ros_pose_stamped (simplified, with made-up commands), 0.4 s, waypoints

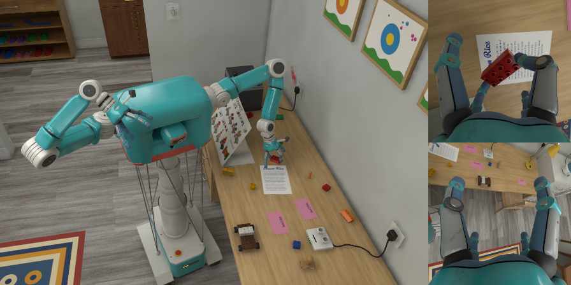R 314 -181 609, 51 55 -67, 62 -77 -16, 126, tips 0 -73 123, 72 0 123, 0 72 123, -72 0 123. L 223 527 98, 26 23 -94, 92 25 32, 56, tips 0 39 122, 75 0 122, 0 -31 122, -75 0 122. Base. Camera 1293 -362 1412, -67 33 -67, 43 90 1
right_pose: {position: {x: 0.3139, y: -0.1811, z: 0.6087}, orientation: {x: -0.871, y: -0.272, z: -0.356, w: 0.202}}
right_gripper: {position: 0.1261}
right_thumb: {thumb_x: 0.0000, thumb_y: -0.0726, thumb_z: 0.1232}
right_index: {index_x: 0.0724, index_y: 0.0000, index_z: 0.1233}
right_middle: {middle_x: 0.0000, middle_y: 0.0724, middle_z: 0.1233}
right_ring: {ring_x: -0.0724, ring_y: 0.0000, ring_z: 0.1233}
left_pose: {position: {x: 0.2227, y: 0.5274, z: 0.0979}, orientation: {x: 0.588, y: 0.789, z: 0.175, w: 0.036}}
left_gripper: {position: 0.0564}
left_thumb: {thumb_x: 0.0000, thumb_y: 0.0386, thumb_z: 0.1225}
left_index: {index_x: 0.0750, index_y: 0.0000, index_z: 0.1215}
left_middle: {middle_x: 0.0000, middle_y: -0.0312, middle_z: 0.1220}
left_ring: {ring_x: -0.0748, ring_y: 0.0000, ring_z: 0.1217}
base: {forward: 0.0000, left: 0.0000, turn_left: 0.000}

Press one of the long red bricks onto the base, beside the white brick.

right_pose: {position: {x: 0.3142, y: -0.1808, z: 0.6087}, orientation: {x: -0.871, y: -0.272, z: -0.356, w: 0.203}}
left_pose: {position: {x: 0.3105, y: 0.4205, z: 0.1203}, orientation: {x: 0.448, y: 0.856, z: 0.213, w: 0.148}}
left_gripper: {position: 0.0418}
left_thumb: {thumb_x: 0.0000, thumb_y: 0.0015, thumb_z: 0.1048}
left_index: {index_x: 0.0756, index_y: 0.0000, index_z: 0.1215}
left_middle: {middle_x: 0.0000, middle_y: 0.0149, middle_z: 0.0899}
left_ring: {ring_x: -0.0749, ring_y: 0.0000, ring_z: 0.1216}
base: {forward: 0.0000, left: 0.0000, turn_left: 0.001}
